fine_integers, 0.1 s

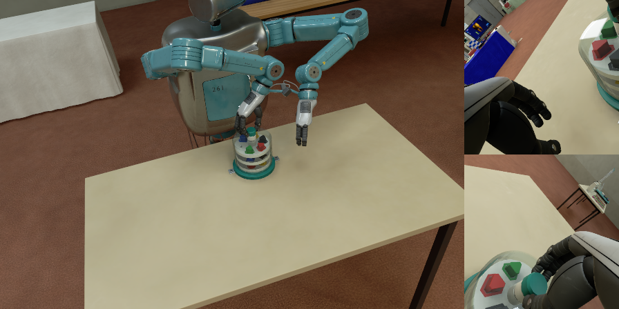R 411 -26 160, 0 0 -100, 15 -99 0, 27, tips 15 24 124, 23 66 125, 6 66 124. L 484 135 111, 0 0 -100, -85 53 0, 29, tips 15 -24 124, 24 -69 125, 7 -69 125. Base. Camera 1399 -414 941, -74 23 -64, 38 92 -10
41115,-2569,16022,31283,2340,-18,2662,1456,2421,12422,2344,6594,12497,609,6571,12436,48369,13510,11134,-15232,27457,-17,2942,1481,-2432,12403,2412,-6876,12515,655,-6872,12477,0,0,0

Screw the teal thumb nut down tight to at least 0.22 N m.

41241,-2670,16114,31336,-1305,-18,1157,1881,4366,11921,2232,5795,12298,605,5962,12246,48376,13524,11094,-15237,27460,-18,2974,1506,-2479,12408,2410,-6883,12513,653,-6879,12473,-6,7,-1
